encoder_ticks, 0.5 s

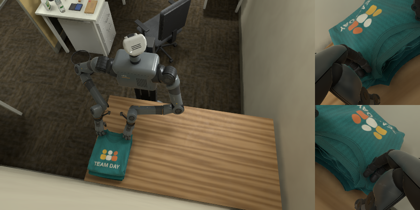R joints -17 58 -31 129 12 -52 50, 392 -240 85, -9 6 -99, 99 10 -9, 47, tips 17 15 124, 26 78 125, 6 79 125, -15 79 121. L joints 19 26 -73 112 -5 -78 76, 389 -49 84, -9 -7 -99, -99 13 8, 47, tips 17 -15 123, 26 -78 124, 6 -79 125, -15 -78 121. Torso joints 730. Base. Camera 763 263 1557, -41 -7 -91, -16 99 0
1850,2704,1691,3514,2190,1452,2612,47,17,15,124,26,78,125,6,79,125,-15,79,121,2259,2341,1222,3327,1987,1155,2915,47,17,-15,123,26,-78,124,6,-79,125,-15,-78,121,730,0,0,2048

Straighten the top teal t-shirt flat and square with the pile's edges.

1863,2699,1688,3502,2196,1454,2608,31,17,23,124,25,68,125,6,70,125,-15,70,121,2265,2338,1228,3317,1995,1161,2910,33,17,-22,123,26,-70,124,6,-70,125,-14,-67,121,730,0,0,2048
